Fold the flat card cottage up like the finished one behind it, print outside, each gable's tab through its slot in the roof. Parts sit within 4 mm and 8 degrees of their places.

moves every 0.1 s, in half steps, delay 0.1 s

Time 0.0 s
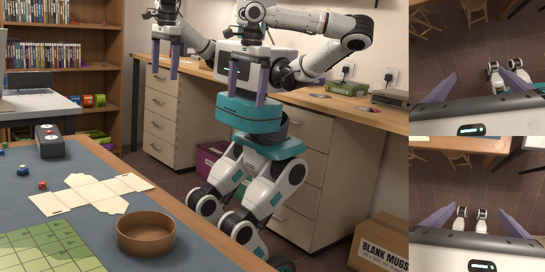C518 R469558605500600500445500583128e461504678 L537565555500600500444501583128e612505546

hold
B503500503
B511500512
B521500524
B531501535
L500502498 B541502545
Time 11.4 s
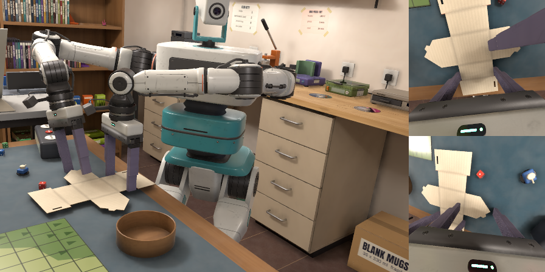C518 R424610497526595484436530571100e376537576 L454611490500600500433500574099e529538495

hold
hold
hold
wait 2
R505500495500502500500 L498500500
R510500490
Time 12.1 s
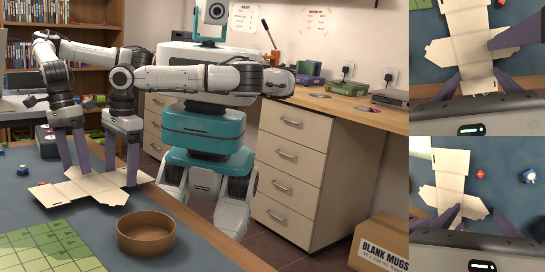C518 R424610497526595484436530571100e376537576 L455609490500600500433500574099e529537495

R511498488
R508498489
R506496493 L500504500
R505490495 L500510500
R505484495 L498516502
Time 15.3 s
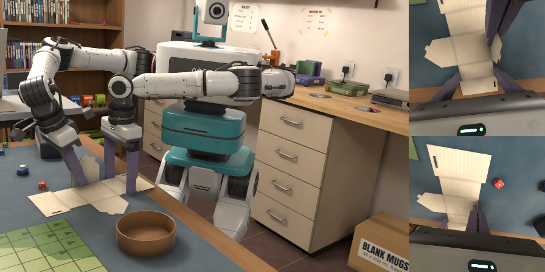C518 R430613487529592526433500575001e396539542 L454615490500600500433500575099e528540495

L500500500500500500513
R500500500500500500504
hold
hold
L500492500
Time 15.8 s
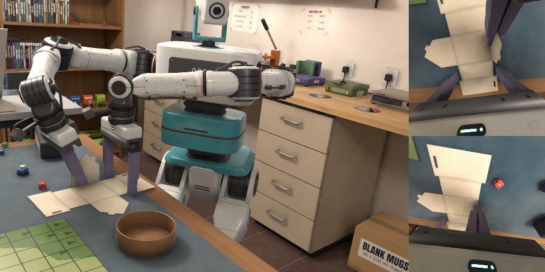C518 R430613487529592526433500575001e396538542 L454615490500600500433500575112e528540495

L502476502500498500500
L512470511497496504494
R500500500502500498500 L530474525492498509500
R500498498503500496500 L545482538487500516500
R500498498503500496500 L554488546481500521494
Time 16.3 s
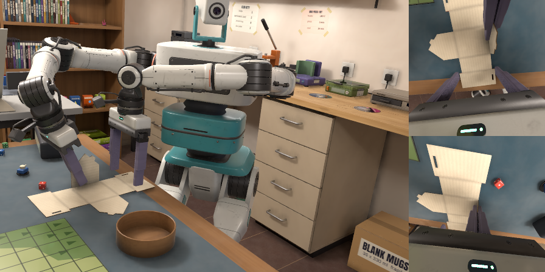C518 R430613487530592527433500575001e396539542 L459609494495600496432500574106e534536493

R498498500505500495500 L557494549481500523494
R498498500510500490500 L552504545481500523494
R498498500511500488500 L537514536484500519494
R500498500508500491500 L515522517489500514494
R500498500505500495500 L496524499492500509494
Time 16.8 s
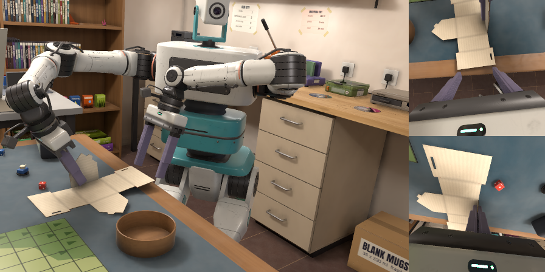C518 R430612487537586533433500575001e399542538 L471610505474594477432499573091e553530488

L486520489497500504494
R500502500500500502500 L482508486500502502494
R500502502494500507500 L490494490497502504494
R500504502492500511500 L495482495494500507494
R502504502490500510500 L493474494490498510494
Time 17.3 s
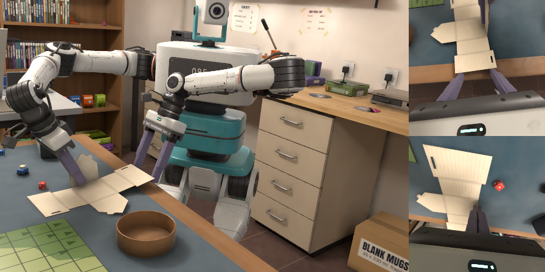C518 R430612487535588532433500575001e399542539 L468612503470592474433499574077e553532488

R502504500492500511500 L488470489487500512494
R502502500494500507500 L481466482487500514494
R502502500497500504500 L476466477489500514494
L471468474489500514495
L465470470489498514500
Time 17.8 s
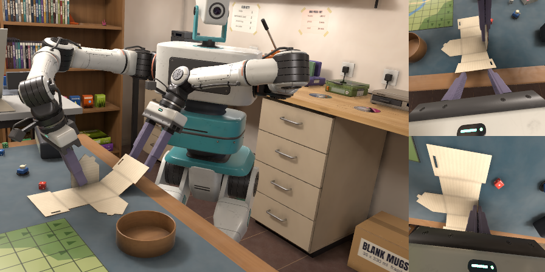C518 R430613487529592526434500575001e396539542 L463602498459583463433499574062e555528488

L464474468489498512500
R500500500 L462478468492500509500
L462482466494500507500
L462486468
L467492473498500502500
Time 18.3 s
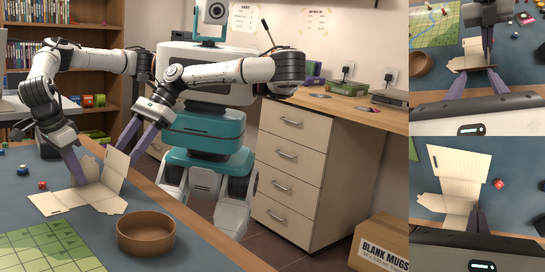C518 R430613487529592526434500575001e396539542 L452596488453577458432499574062e551528489

L472498476
L479504481
L484508487
L486508487
L488510489
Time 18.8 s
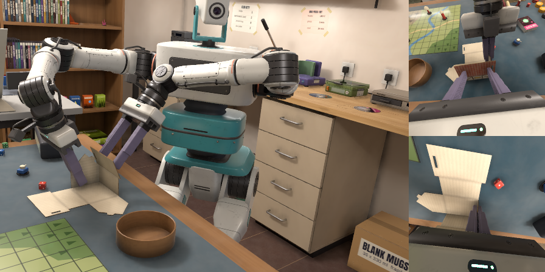C518 R430613487529592526434500575001e396539542 L447597484453577457432499574062e548530489

L491510492
L493510494
L495510495
L496510497
hold
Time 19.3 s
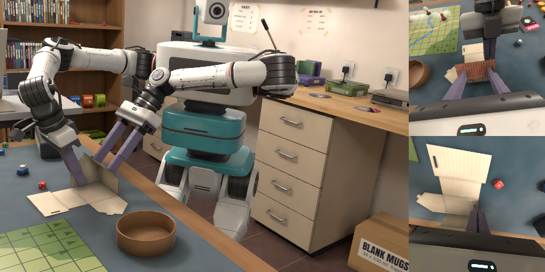C518 R430613487529592526434500575001e396539542 L445598482452577457432499574062e547531489

L500506498
L504498503
L509490506e505482503
L512480511e510480502
L510480510e508486502
L505490505
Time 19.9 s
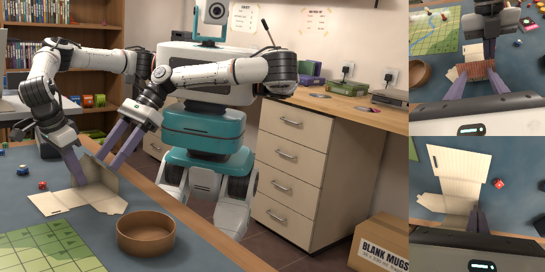C518 R430613487529592526434500575001e396539542 L447596483452577457432499574062e548529489

hold
L500500500
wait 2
R500498500 L514504503500502500527
R500496500 L529508506500502500540
R500494500 L536512505500500500540
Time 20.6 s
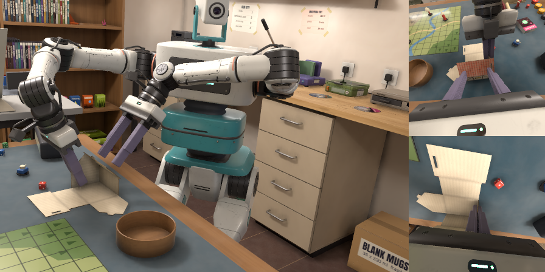C518 R430613487529592526434500575001e396539542 L448595484452577457433499574062e550528489

R500490500 L536518503500502500540
R500478500 L531528500500510500537
R500464500 L525536497500520500522
R500460500 L519540496500524500500
R500466500 L513538495500524500500
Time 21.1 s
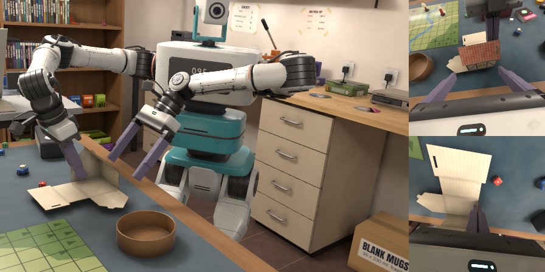C518 R430608487529592526434500575001e396537542 L457602485449577461439499579128e560531487

R500480500 L502530488500516500500
L491518482500508500500
L483508482
R500504500 L480504486
R500516500 L485502493
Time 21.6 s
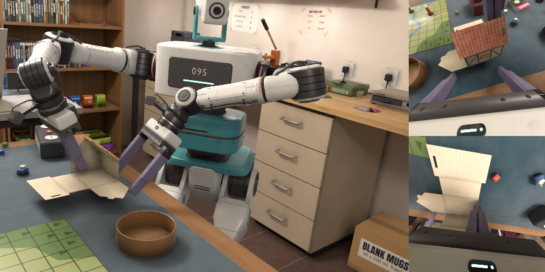C518 R430603487529592526434500575001e396535543 L457608481444577468450499587128e564536486

R500530502 L492500500500500500500
R502538502 L491500506
R502538500 L488502510
R502530500500498500500e502506498 L487502514
R502518500 L485502513500500500495
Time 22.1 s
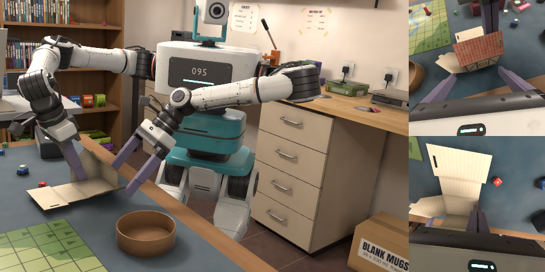C518 R430611487530592526434500575001e396538542 L454609482445577469449499586128e560537486

R502508502 L480504510500490500500
L473508503500478500494
R500500500 L472512496500474500494
L473512490500476502500
L484510490502486502494
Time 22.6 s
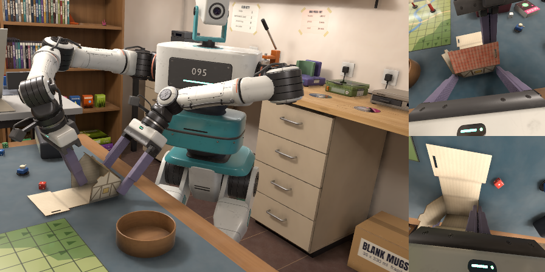C518 R430613487529592526434500575001e396538542 L448611483450577461438499578117e550538487

L495506495
L500502498502500500495
hold
hold
hold
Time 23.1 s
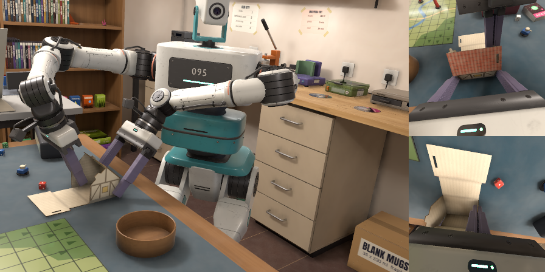C518 R430613487529592526434500575001e396538542 L446612482452577459433498574106e547540488

hold
R500500500500500500512 L500500500500500500497
L500500500500500500496
hold
L500500500500500500497
hold
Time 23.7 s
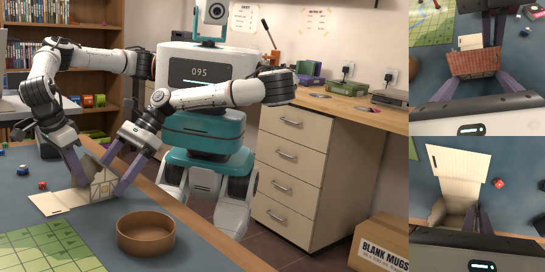C518 R430613487529592526434499575013e396538542 L446612482452577459433498574102e547540488

hold
R493496494498500502500
R483488484493502507500 L502498502500500502500
R473478474489502512500 L507496507497500504500
R466470468486500518500 L516496513495500503500
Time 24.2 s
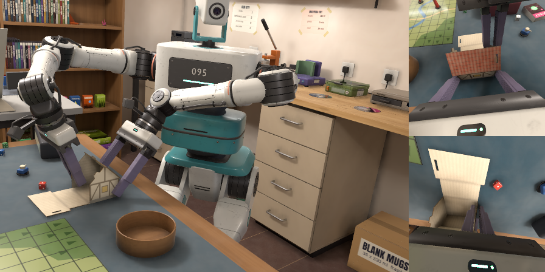C518 R428612485527593524434500575013e396537542 L446612482451577459433497574102e547540487

R470466459484500519500 L521494517495500505500
R484464448484500517500 L525490519494500509500
R496468440487500516500 L525490519494500509500
R504474440489500514500 L523490519494500507500
R507482457492500509500 L516492513495500505500
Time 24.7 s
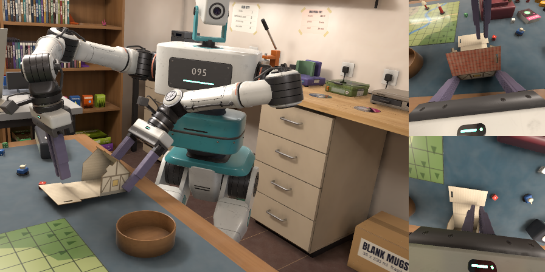C518 R422603473512599511434500575013e401531539 L452610487446571455433497574102e552541486

R504492480
R499498496
hold
hold
hold
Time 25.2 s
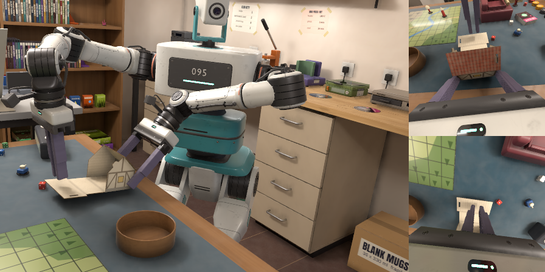C518 R423600467508599507434500575013e405530536 L454609489445569453433497574102e554541486

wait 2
R483508472
R467516450500500502500
R472530459
R482538480500500500500
R493546494503500496500
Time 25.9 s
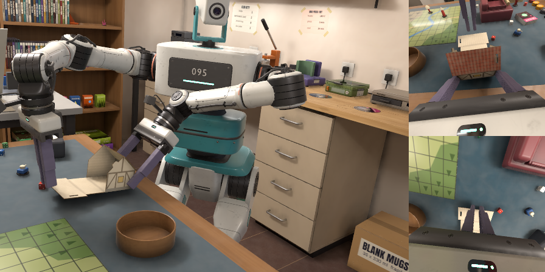C518 R418604459508599507434500575013e413536530 L454609489445569453433497574102e554541486

R504550503506500493500
R509542506506500493500
R511526506
R509510506500500498500
R505498505
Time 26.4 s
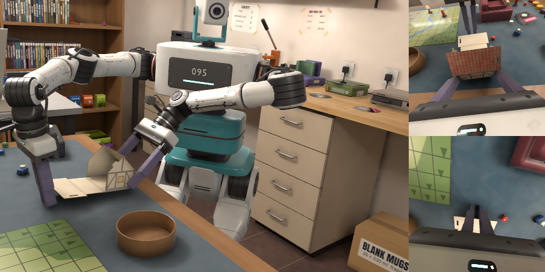C518 R419615460512599511434500575013e416543527 L454609489445569453433497574102e554541486

R505488505
R505478505
R509472508503500496500 L500504500
R512470511505500495500 L500510500
R516472511507500493500 L498514498503500496500
